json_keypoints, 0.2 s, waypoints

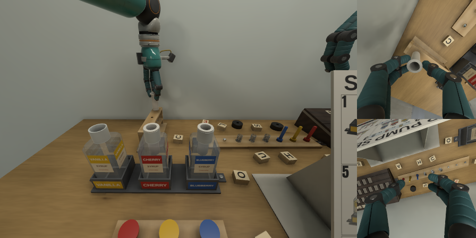R 442 -341 265, 1 1 -100, 23 97 1, 48, tips 0 -33 146, 12 32 147, -12 32 147. L 616 86 150, 4 1 -100, -88 -48 -4, 23, tips 0 20 145, 12 -20 146, -12 -20 146. Base. Head 0 30. Camera 198 0 286, 87 0 -50, 0 -100 0
{"right": {"points": [441.3, -342.1, 384.6, 434.7, -374.1, 264.2, 450.1, -307.8, 265.0], "thumb": [0.0, -33.0, 145.7], "index": [11.5, 32.0, 146.7], "middle": [-11.5, 32.4, 146.9]}, "left": {"points": [611.6, 84.6, 270.0, 597.4, 76.1, 149.3, 634.9, 96.4, 151.0], "thumb": [0.0, 19.7, 145.2], "index": [11.5, -20.1, 146.0], "middle": [-11.5, -20.0, 146.3]}, "base": [0.0, 0.0, 0.000], "head": [0.000, 0.519]}

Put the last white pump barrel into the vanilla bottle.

{"right": {"thumb": [0.0, -33.1, 145.7], "index": [11.5, 32.1, 146.6], "middle": [-11.5, 32.5, 146.9]}, "left": {"points": [611.6, 84.6, 270.0, 600.3, 77.7, 149.4, 632.0, 94.9, 150.8], "thumb": [0.0, 15.7, 145.2], "index": [11.5, -17.2, 146.0], "middle": [-11.5, -16.0, 146.3]}, "head": [-0.002, 0.519]}
